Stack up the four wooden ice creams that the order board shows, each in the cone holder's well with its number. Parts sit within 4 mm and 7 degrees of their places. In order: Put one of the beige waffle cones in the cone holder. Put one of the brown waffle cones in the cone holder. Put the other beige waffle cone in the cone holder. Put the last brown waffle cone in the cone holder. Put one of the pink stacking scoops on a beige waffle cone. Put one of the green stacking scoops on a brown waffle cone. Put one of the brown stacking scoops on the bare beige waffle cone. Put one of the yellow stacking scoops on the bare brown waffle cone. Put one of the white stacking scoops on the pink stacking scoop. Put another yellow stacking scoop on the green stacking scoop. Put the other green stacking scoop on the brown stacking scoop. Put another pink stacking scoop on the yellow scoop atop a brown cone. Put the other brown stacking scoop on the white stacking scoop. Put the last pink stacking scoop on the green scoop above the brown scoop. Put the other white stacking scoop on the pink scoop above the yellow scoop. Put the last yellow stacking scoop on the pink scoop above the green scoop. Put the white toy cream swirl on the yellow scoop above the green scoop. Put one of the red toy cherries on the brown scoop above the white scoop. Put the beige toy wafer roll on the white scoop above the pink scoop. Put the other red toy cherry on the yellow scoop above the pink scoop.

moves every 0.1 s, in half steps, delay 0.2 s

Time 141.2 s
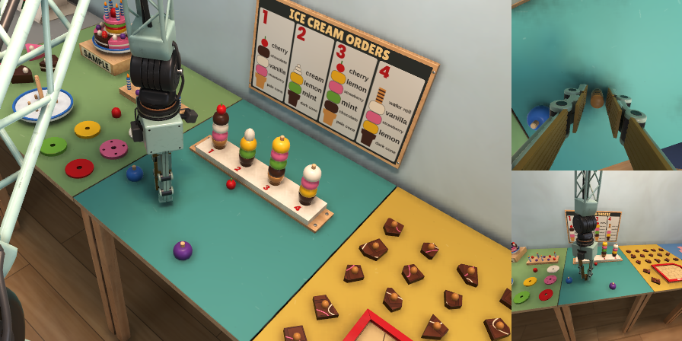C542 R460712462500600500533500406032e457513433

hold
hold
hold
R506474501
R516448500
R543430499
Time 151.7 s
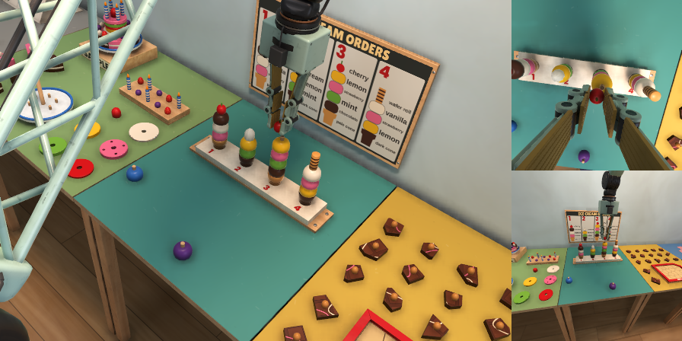C542 R529666475498600499576501435024e495492406

R500500500
hold
hold
hold
R500506500
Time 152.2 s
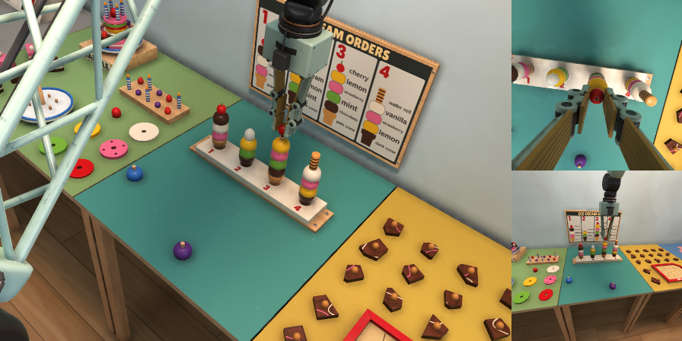C542 R531667476500600500576500435024e496493407

R502514499
R502516499
R500514500
R500512500
R500514500
R499512498
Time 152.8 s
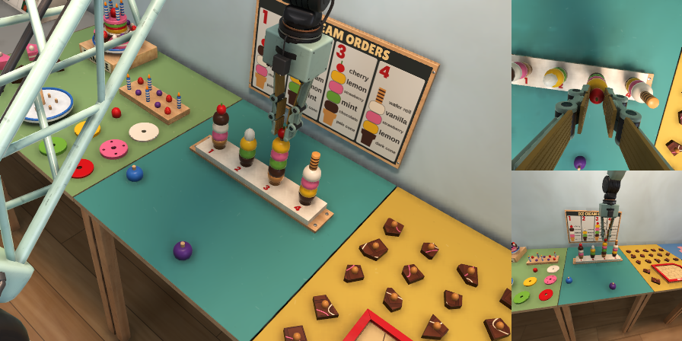C542 R531670475500600500576500435024e497495408

hold
R500502500
hold
hold
R500502500500500500514
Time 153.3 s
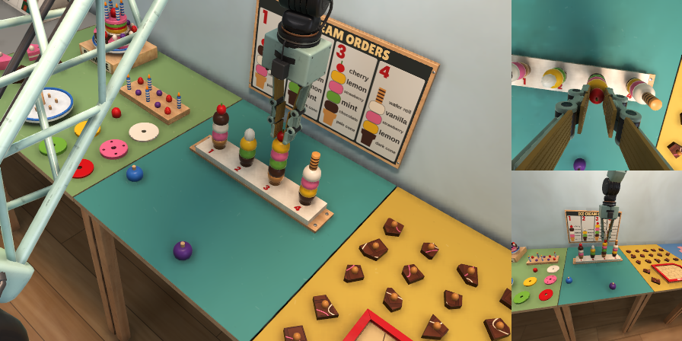C542 R531672475500600500576500435024e497496409

hold
hold
hold
R499496498
R495476497
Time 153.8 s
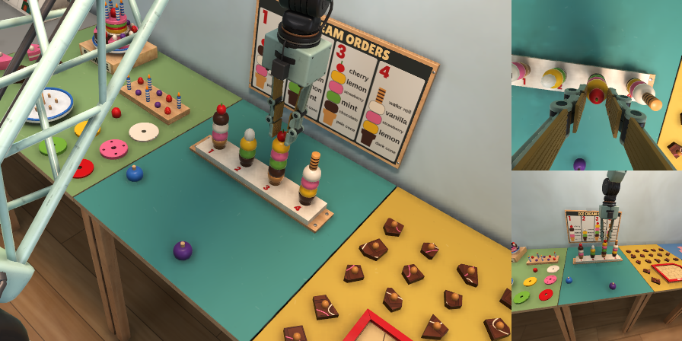C542 R531672475500600500576500435038e497496409

R490454490500500500540
R473436473500500500540
R454432455500500500540
R441434442500500500540
R437442438498500501540
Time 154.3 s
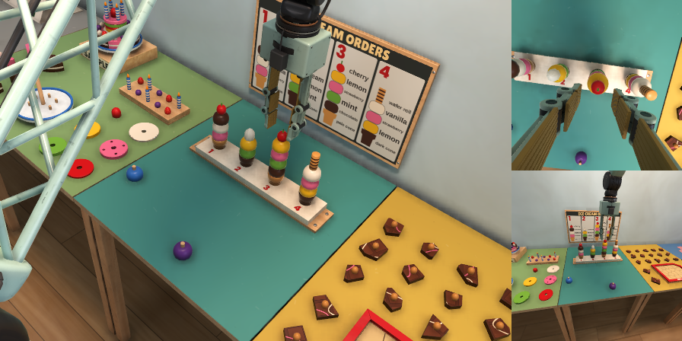C542 R528664473500600500576500435061e494489404

R439454436497500503540
R441464439496500501540
R452482454496500501540
R467500468497500503540
R485508484495500504529
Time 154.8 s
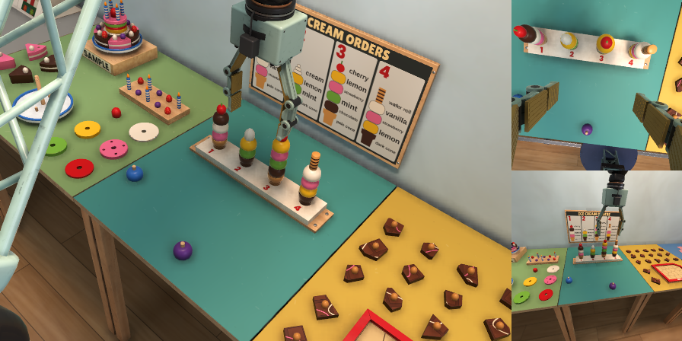C542 R512650457501600502576500435133e482471391

hold
R500500500
hold
hold
hold
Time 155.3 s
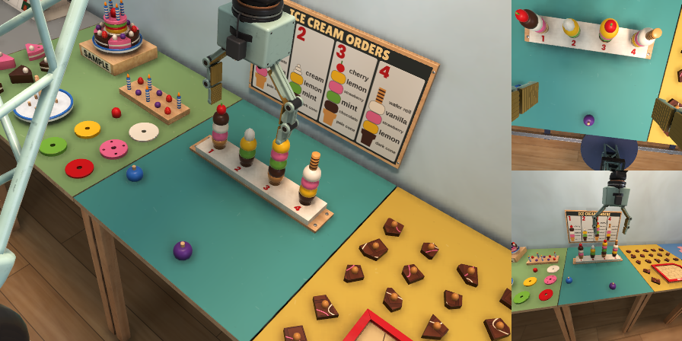C542 R508650453500600500576500435176e480470389

hold
hold
hold
hold
hold
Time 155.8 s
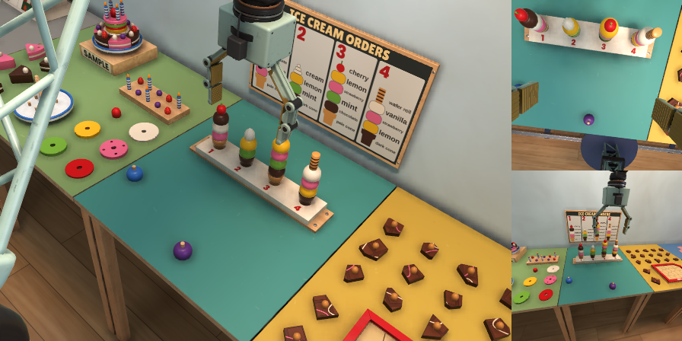C542 R508650453500600500576500435176e480470389

hold
hold
hold
hold
hold
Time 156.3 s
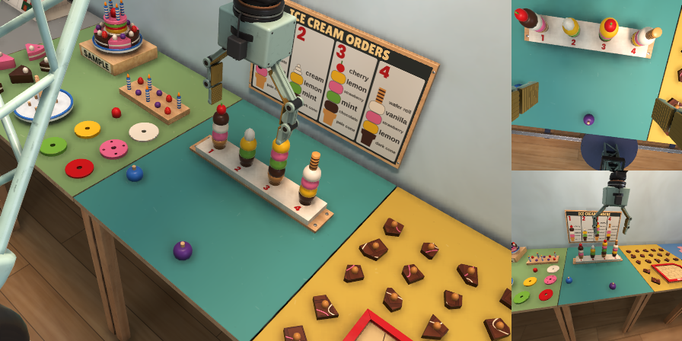C542 R508650453500600500576500435176e480470389

done
